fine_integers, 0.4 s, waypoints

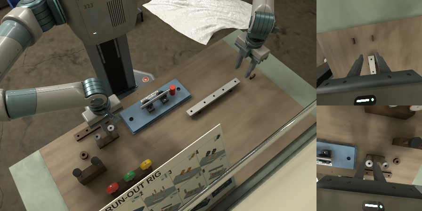R 493 -166 85, 0 0 -100, 16 -99 0, 26. L 504 440 91, 0 0 -100, 99 15 0, 48. Base. Camera 959 -162 977, -46 20 -87, 45 89 -4
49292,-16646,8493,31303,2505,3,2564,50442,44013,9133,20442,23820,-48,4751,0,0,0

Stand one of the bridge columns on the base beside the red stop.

49314,-16486,10837,31298,2367,-17,1588,50438,44014,9133,20419,23863,76,4751,-11,20,7
